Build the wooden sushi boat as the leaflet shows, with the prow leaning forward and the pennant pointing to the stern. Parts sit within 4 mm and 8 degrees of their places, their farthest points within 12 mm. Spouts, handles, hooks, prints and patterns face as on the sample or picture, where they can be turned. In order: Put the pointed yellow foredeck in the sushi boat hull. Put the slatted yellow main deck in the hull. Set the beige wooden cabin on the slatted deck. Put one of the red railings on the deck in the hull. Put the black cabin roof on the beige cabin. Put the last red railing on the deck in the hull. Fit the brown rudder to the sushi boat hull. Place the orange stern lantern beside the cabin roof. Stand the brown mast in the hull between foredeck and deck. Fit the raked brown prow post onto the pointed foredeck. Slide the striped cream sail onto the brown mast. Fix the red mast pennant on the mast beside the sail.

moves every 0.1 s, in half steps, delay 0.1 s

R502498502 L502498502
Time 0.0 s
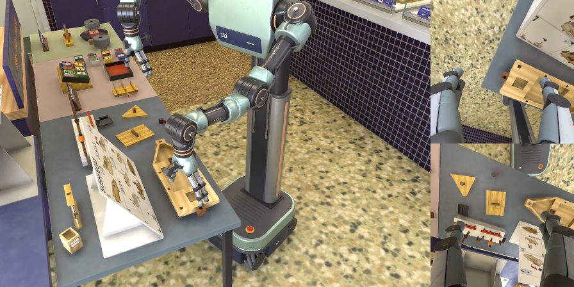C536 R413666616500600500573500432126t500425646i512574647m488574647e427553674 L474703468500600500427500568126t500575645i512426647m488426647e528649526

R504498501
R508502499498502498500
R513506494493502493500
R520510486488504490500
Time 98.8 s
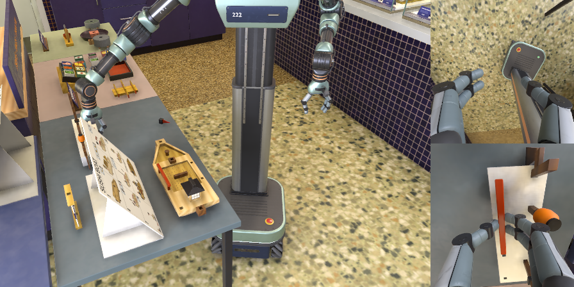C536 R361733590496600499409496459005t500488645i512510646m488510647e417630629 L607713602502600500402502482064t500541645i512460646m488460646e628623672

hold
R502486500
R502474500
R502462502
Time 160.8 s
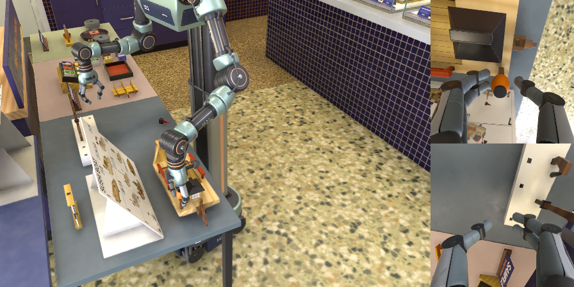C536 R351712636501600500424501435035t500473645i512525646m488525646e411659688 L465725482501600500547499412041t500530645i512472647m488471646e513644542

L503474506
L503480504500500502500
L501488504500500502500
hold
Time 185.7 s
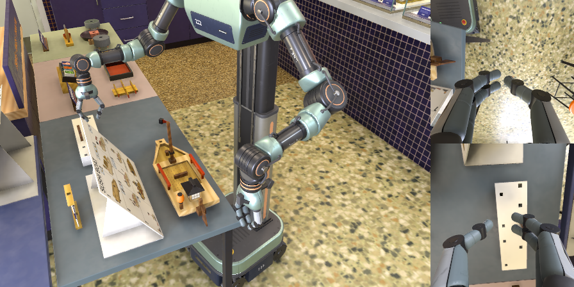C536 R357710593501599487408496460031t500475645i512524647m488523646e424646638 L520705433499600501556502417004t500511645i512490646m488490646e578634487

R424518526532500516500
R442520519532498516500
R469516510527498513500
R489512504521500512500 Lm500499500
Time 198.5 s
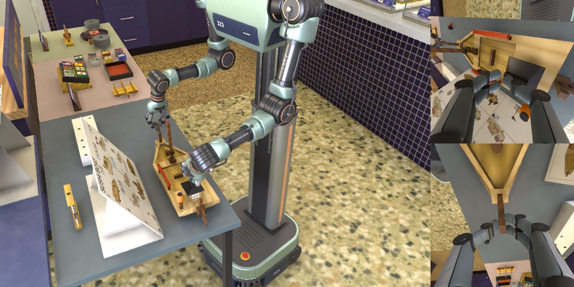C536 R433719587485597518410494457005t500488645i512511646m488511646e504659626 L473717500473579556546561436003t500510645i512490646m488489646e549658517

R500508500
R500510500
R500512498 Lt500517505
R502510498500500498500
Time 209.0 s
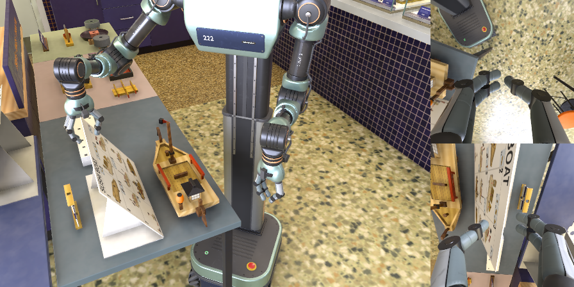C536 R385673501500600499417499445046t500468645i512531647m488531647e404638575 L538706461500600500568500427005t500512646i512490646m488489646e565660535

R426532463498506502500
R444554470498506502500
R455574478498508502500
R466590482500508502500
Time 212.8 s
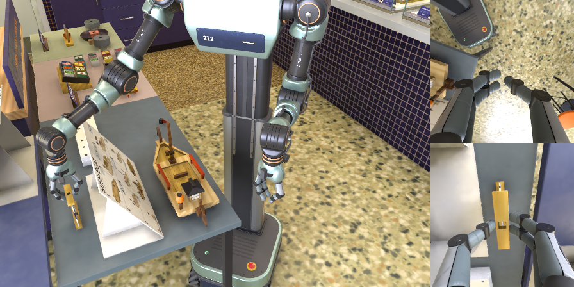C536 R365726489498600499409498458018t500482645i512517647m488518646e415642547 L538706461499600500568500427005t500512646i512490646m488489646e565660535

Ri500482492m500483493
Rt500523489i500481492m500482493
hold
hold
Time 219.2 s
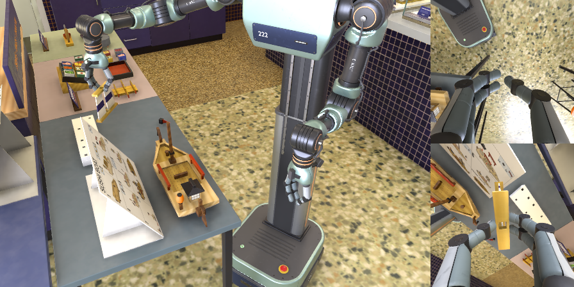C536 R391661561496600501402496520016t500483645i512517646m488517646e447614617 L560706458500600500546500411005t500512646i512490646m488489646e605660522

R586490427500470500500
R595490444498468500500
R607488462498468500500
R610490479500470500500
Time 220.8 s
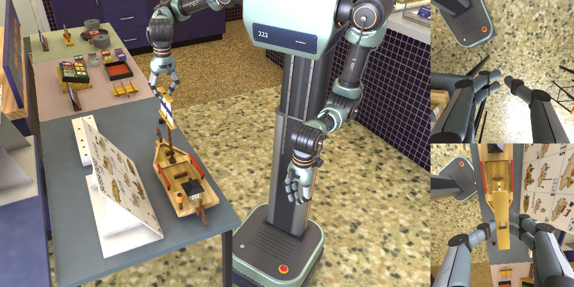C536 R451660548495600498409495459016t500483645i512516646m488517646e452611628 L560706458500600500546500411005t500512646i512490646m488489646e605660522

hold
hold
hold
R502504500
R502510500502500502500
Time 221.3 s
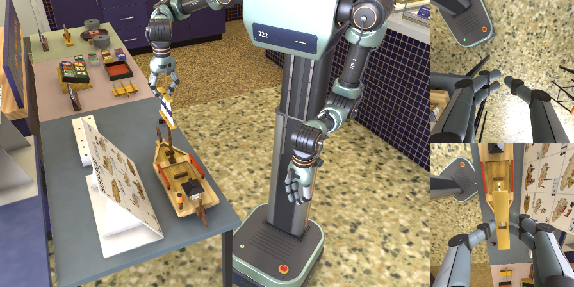C536 R451660548496600498409495459016t500483645i512516646m488517646e452611628 L560706458500600500546500411005t500512646i512490646m488489646e605660522

R502512500
R504510499
R504510501
R505512503
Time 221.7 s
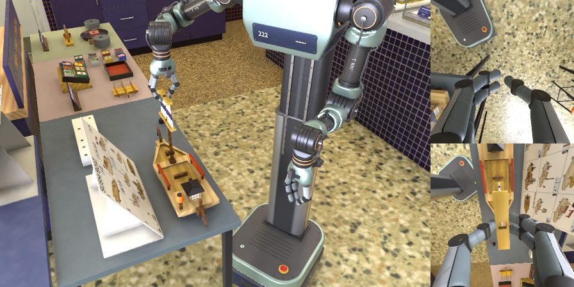C536 R451663548495600499409495459016t500483645i512516646m488517646e456620626 L560706458500600500546500411005t500512646i512490646m488489646e605660522

R502516502
R502522502
R502534502
R502544502
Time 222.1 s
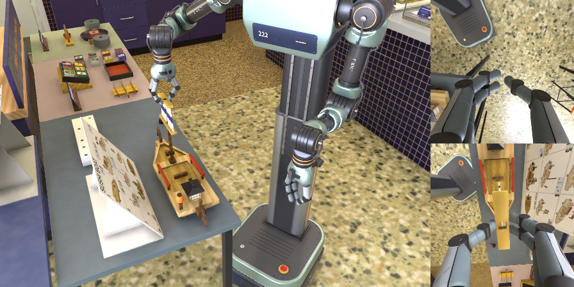C536 R451667548495600499409495459016t500483645i512516646m488517646e460625626 L560706458500600500546500411005t500512646i512490646m488489646e605660522

R502550502
R502550502
R504552501
R502550502
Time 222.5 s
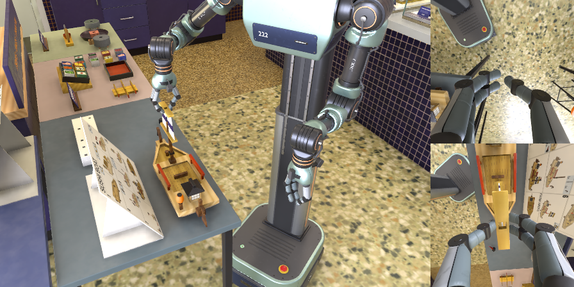C536 R451678548496600499409496459016t500483645i512516646m488517646e469635625 L560706458500600500546500411005t500512646i512490646m488489646e605660522

R502546502
R502538500
R502530500
R502524502
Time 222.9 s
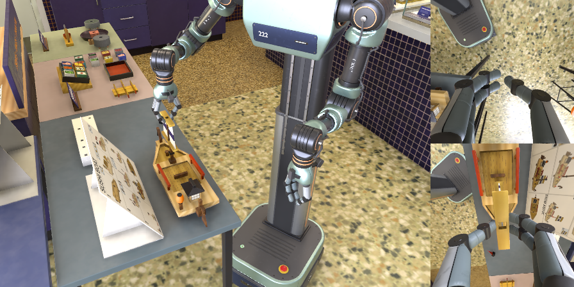C536 R451687548495600499409496459016t500483645i512516646m488517646e477641624 L560706458500600500546500411005t500512646i512490646m488489646e605660522

R502522502
R502522502
R502526500
R502530500
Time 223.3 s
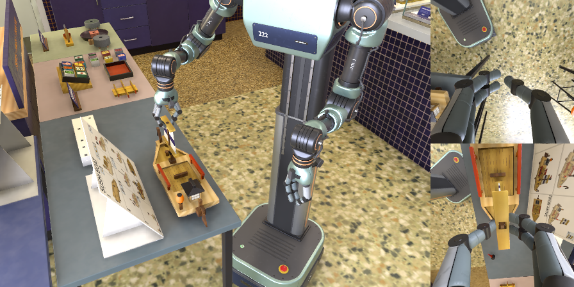C536 R451693548495600499409495459016t500483645i512516646m488517646e481644623 L560706458500600500546500411005t500512646i512490646m488489646e605660522

R502526500
R502518502
R502512502
R502508502
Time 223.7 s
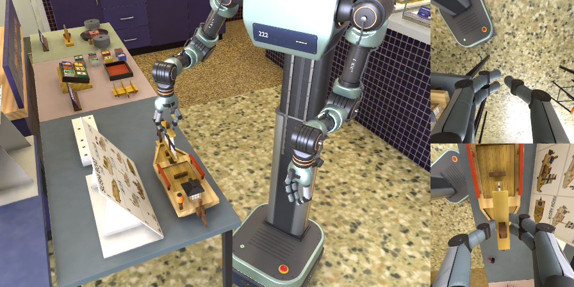C536 R451698548495600499409495459016t500483645i512516646m488517646e484646622 L560706458500600500546500411005t500512646i512490646m488489646e605660522

R502504502
R502500502
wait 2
Rt500511496i500490496m500490496
Rt500501500i500499500m500499500
Rt500499500i500501500m500501500
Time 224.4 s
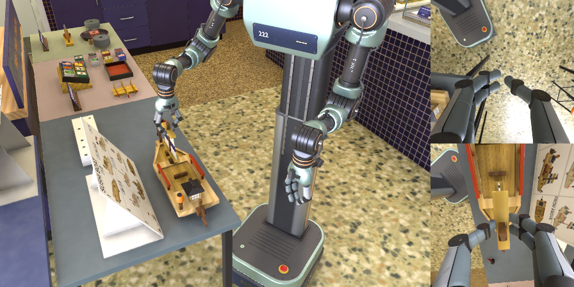C536 R451699548495600499409495459019t500482645i512517646m488518646e484646622 L560706458500600500546500411005t500512646i512490646m488489646e605660522

Rt500498500i500503500m500503500
Rt500497500i500504500m500504500
Rt500494500i500507500m500506500
Rt500493500m500506500
Rt500495500
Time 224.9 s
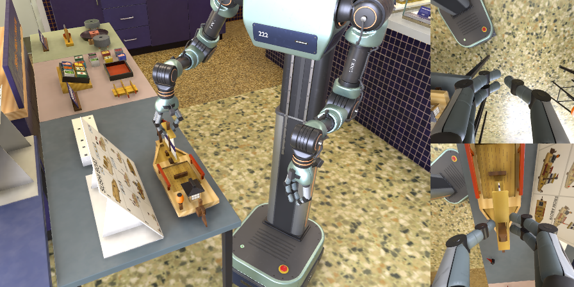C536 R451699548495600499409495459028t500477645i512522646m488522646e484646622 L560706458500600500546500411005t500512646i512490646m488489646e605660522

hold
hold
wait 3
R502488500
R502478502
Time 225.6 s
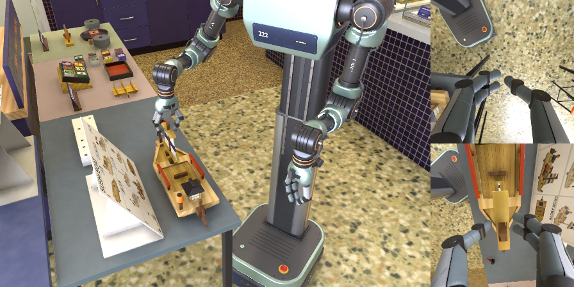C536 R451699548495600499409495459035t500474645i512525646m488526646e484646622 L560706458500600500546500411005t500512646i512490646m488489646e605660522

R501466504
R498458511500498500500
R488460523500494500500
R475468539500488500500t500498500i500502500m500502500
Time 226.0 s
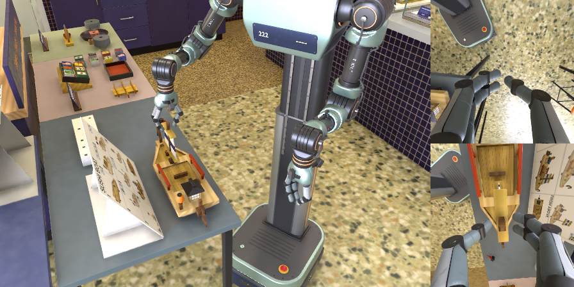C536 R450692549495600499409495458035t500474645i512525646m488526646e476639627 L560706458499600500546500411005t500512646i512490646m488489646e605660522

R459488554500486498500
R449510562500484498500i500502500 L502498502
R443536564500482498500
R444554561500480500500
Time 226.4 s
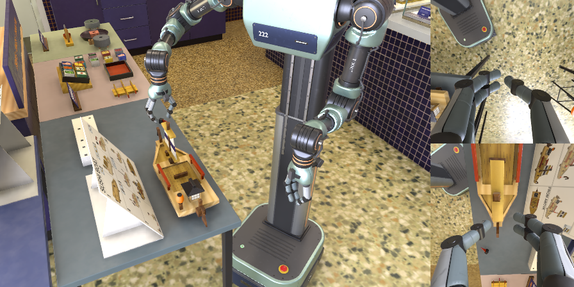C536 R441692561496600499414496449038t500472645i512527647m488527646e459611637 L560706458500600500546500411005t500512646i512490646m488489646e605660522

R449566564500480500500
R456568567500478500500
R461564576500478500500
R469560585500480500500
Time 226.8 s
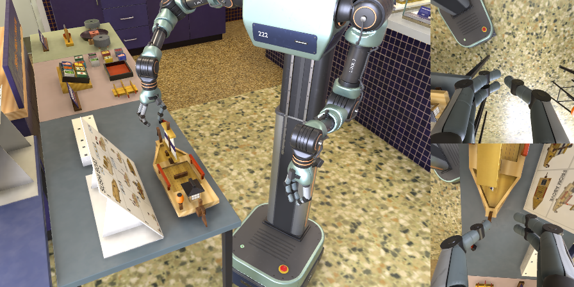C536 R430706574497600498423497436038t500472645i512527647m488527646e459607639 L560706458499600500546500411005t500512646i512490646m488489646e605660522

R476556592500480500500
R485552594500480500500
R492548599500478500500
R498542600500478500500
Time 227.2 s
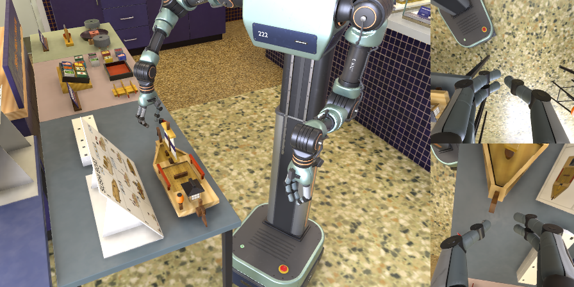C536 R425718594498600498433497426038t500472645i512527647m488527646e460604642 L560706458500600500546500411005t500512646i512490646m488489646e605660522

R505536603500478500500
R508532606500480502500
R510526606502480502500
R514524607502478500500
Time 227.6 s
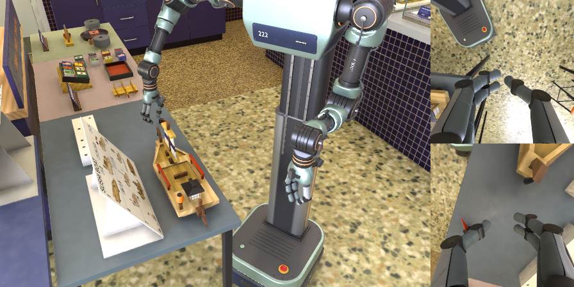C536 R425726615498600497445497416038t500472645i512527647m488527646e462601645 L560706458500600500546500411005t500512646i512490646m488489646e605660522

R515522603500478500500
R515526601500480500500
R511530581500482500500
R509536561502484500500
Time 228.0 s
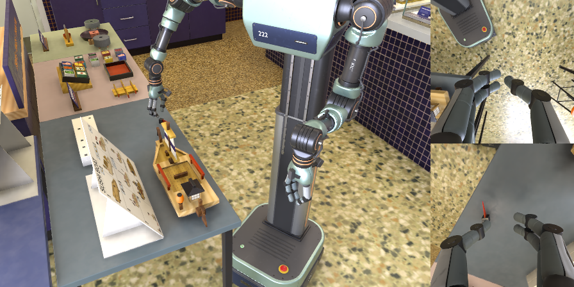C536 R428731637499600497458497409038t500472645i512527647m488527646e469606649 L560706458500600500546500411005t500512646i512490646m488489646e605660522

R507530537502488500500
R506520521
R504510509
hold
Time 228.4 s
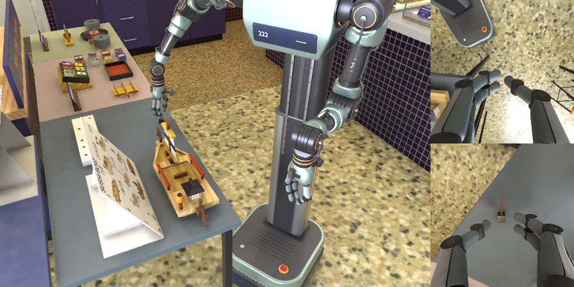C536 R429737644499600498464498407039t500472645i512527647m488527646e474613649 L560706458499600500546500411005t500512646i512490646m488489646e605660522

hold
hold
hold
R500496500
R500496498
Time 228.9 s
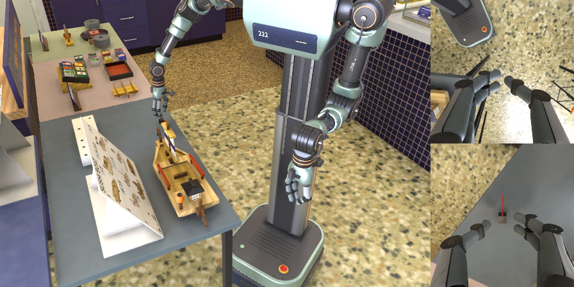C536 R429737644499600498464498407039t500472645i512527647m488527646e474613649 L560706458500600500546500411005t500512646i512490646m488489646e605660522

hold
hold
R500504500
R500512500498498502500
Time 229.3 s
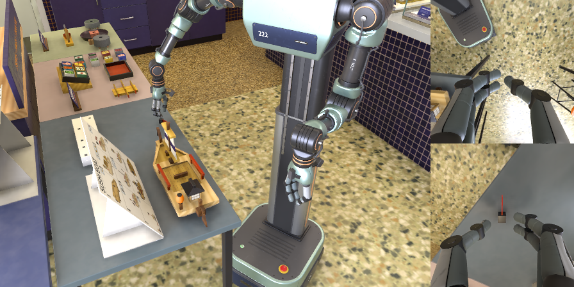C536 R429738644499600498464498407039t500472645i512527647m488527646e474614648 L560706458500600500546500411005t500512646i512490646m488489646e605660522

R500526500
R500536500
R500538500
R502532500t500503500i500497500m500497500
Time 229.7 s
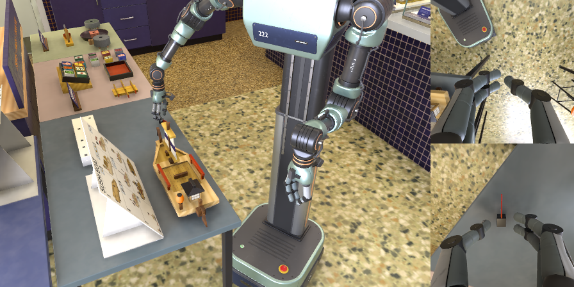C536 R428745644499600497465497406039t500472645i512527647m488527646e478623645 L560706458499600500546500411005t500512646i512490646m488489646e605660522

R502524500t500505499i500496499
R502516500t500502500i500497500
R502508500t500505499i500495499m500496499
Rt500511497i500491498m500491498
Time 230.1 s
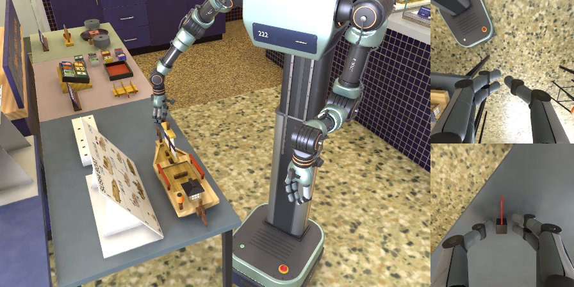C536 R428749644499600497465497406032t500475645i512524646m488524646e479628641 L560706458500600500546500411005t500512646i512490646m488489646e605660522

Rt500502500i500499500m500498500
Rt500506499i500496499m500495499
Rt500500502i500498501m500498501
Ri500498501
Rt500501501i500498501m500498501
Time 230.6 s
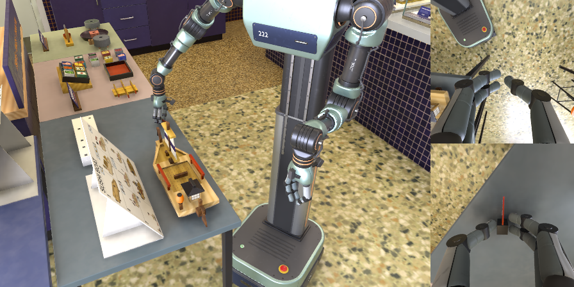C536 R428749644498600497465497406019t500482645i512518646m488518646e479628641 L560706458500600500546500411005t500512646i512490646m488489646e605660522

Rt500503501i500497501m500497501
Rt500504500i500496500m500496500
Rt500504500i500496500m500496500
Rt500499500i500495500m500499500
Rt500499500i500495500m500501500
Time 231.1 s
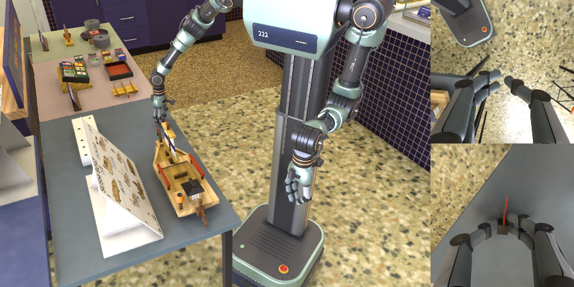C536 R428749644498600497465497406014t500484645i512514646m488516647e479628641 L560706458500600500546500411005t500512646i512490646m488489646e605660522

Ri500495500
Ri500495500
Ri500495500
Ri500495500m500499500
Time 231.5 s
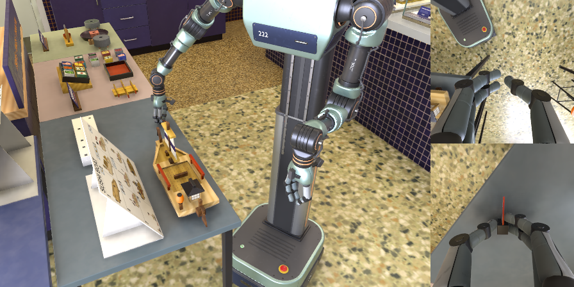C536 R428749644498600497465497406013t500483646i512510647m488517647e479628641 L560706458500600500546500411005t500512646i512490646m488489646e605660522

Rt500505499i500497499m500496499
Rt500515494i500491495m500489496
Rt500523489i500485492m500483493
Rt500524488i500483491m500482492
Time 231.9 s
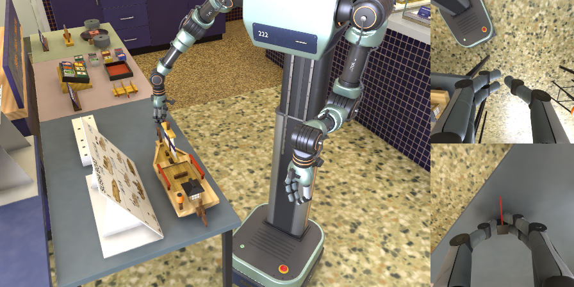C536 R428749644498600497465497406010t500485645i512508646m488516646e479628641 L560706458500600500546500411005t500512646i512490646m488489646e605660522

Ri500482491m500481492
hold
hold
R502488502
R504476499
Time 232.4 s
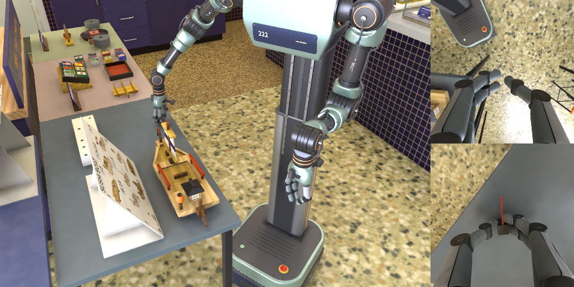C536 R428749644498600497465497406009t500486645i512507646m488516646e479627642 L560706458500600500546500411005t500512646i512490646m488489646e605660522

R508460490500504500500
R516450477500508500500
R530448456500512500500
R545450435500516500500
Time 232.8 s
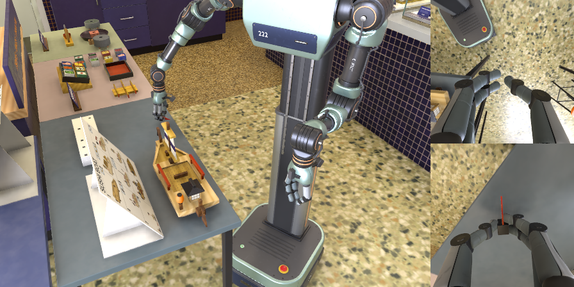C536 R430741641498600498461497408009t500486645i512507646m488516646e476615649 L560706458500600500546500411005t500512646i512490646m488489646e605660522

R552458421498518498500
R556460410498520498500
R556464408498522498500
R556462406498522500500
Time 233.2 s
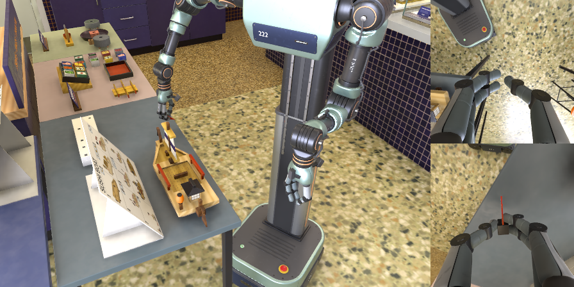C536 R440732624498600497450497413009t500486645i512507646m488516646e469603650 L560706458500600500546500411005t500512646i512490646m488489646e605660522

R554462407500520500500
R550460407500520500500
R544458408498520498500
R540452407498520498500
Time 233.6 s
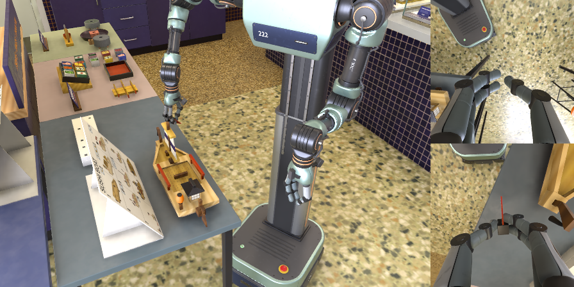C536 R451725605498600497439497421009t500486645i512507646m488516646e465600648 L560706458500600500546500411005t500512646i512490646m488489646e605660522

R534448410500520500500
R530440411500520500500
R526434412500520500500
R519430417498520500500
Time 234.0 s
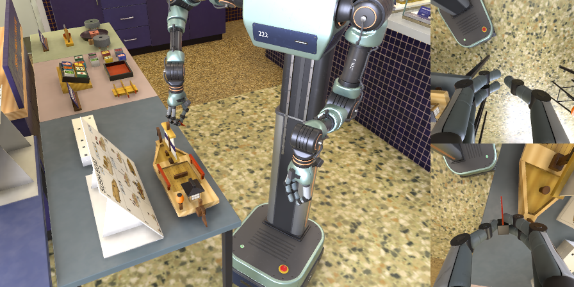C536 R457714586498600497428496430009t500486645i512507646m488516646e463602645 L560706458500600500546500411005t500512646i512490646m488489646e605660522

R514426420498520500500
R506422422500520500500
R498420425500518500500
R495420428498518500500
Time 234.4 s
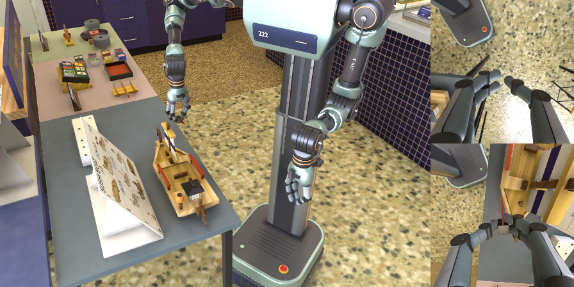C536 R458698569497600497419496442009t500486645i512507646m488516646e461606642 L560706458500600500546500411005t500512646i512490646m488489646e605660522

R489422431498518500500
R486432434500516500500
R481454441500514500500
R480476447500512500500
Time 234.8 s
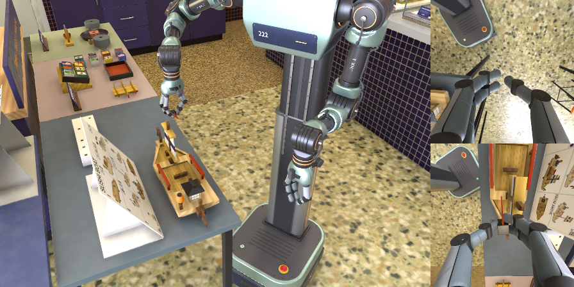C536 R455683555497600497412496452008t500486645i512507646m488516646e466625633 L560706458500600500546500411005t500512646i512490646m488489646e605660522

R485494462500508500500
R491502475500506500500
R496504491
hold
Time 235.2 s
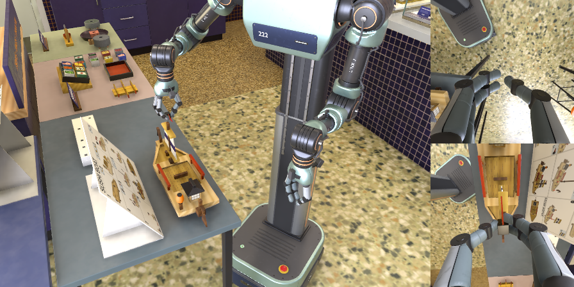C536 R452682547498600497410497457008t500486645i512507646m488516646e472638625 L560706458500600500546500411005t500512646i512490646m488489646e605660522

hold
hold
hold
hold
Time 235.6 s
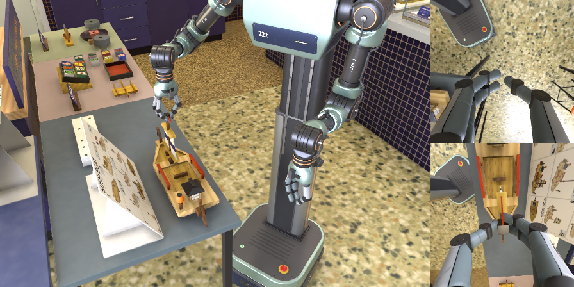C536 R452683547497600497410496457008t500486645i512507646m488516646e472638625 L560706458500600500546500411005t500512646i512490646m488489646e605660522

R502500500500500502500
R502502500
R502506500502500502500
R502508500504500501500
R502508500
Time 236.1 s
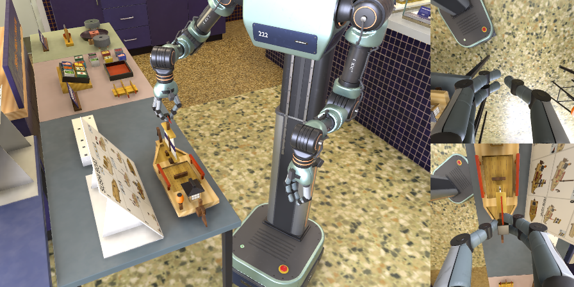C536 R452684547496600498410496457008t500486645i512507646m488516646e475641622 L560706458500600500546500411005t500512646i512490646m488489646e605660522

R502508500
R502510500
R502510502
R502508502
